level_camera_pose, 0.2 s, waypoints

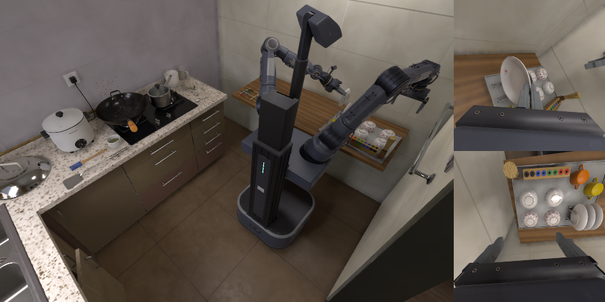R 907 765 1039, 12 98 13, -71 -1 70, 110. L 689 832 1277, 81 54 -23, 14 -56 -82, 3. Base. Camera 1782, -2 72 70, 100 3 0
R727691510512598513429499570110 L672708569581554477514444418003 B500500500

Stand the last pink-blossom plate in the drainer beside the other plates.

L674709568582553478514444419000
